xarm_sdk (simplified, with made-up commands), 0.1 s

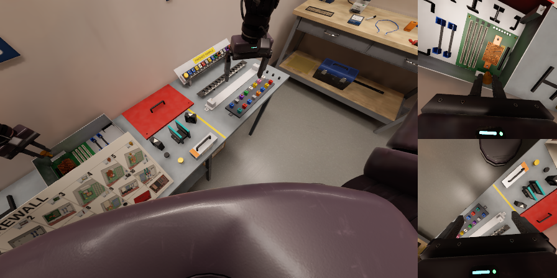R 536 -203 338, 0 0 -100, 0 100 0, 110. L 467 618 130, 0 0 -100, -84 55 0, 21. Base. Camera 121 -9 669, 48 -8 -87, -17 -99 0
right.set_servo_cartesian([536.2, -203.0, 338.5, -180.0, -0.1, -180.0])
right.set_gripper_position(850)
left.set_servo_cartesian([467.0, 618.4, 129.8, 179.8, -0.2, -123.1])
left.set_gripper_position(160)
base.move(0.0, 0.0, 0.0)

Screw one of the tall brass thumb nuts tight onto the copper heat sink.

right.set_servo_cartesian([536.2, -202.4, 338.7, -180.0, -0.2, -180.0])
left.set_servo_cartesian([467.5, 618.8, 100.7, 180.0, -0.1, -123.1])
left.set_gripper_position(75)
